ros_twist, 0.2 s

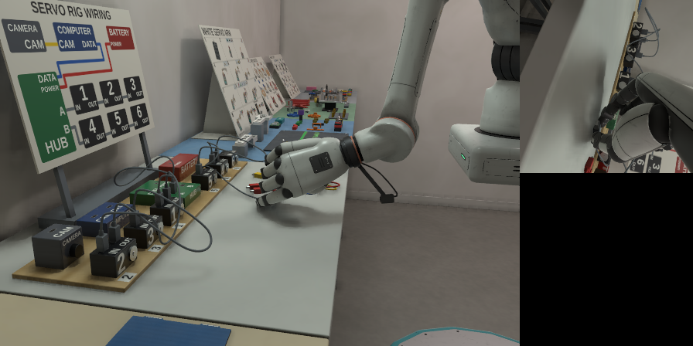R 600 245 23, 71 -50 -50, 57 82 0, 0, tips 28 52 176, 30 85 178, 8 53 98, -14 52 85, -30 52 79. Base. Camera 407 1161 344, 22 -94 -28, -97 -23 1

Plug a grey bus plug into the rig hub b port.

twist: {linear: {x: 0.000, y: 0.000, z: 0.000}, angular: {x: 0.00, y: 0.00, z: 0.00}}
gripper: {position: 0.000}
thumb: {thumb_x: 0.007, thumb_y: 0.016, thumb_z: -0.007}
index: {index_x: 0.000, index_y: 0.000, index_z: 0.000}
middle: {middle_x: 0.000, middle_y: 0.000, middle_z: 0.000}
ring: {ring_x: 0.000, ring_y: 0.000, ring_z: 0.000}
little: {little_x: 0.000, little_y: 0.000, little_z: 0.000}
cmd_vel: {linear: {x: 0.000, y: 0.000}, angular: {z: 0.00}}
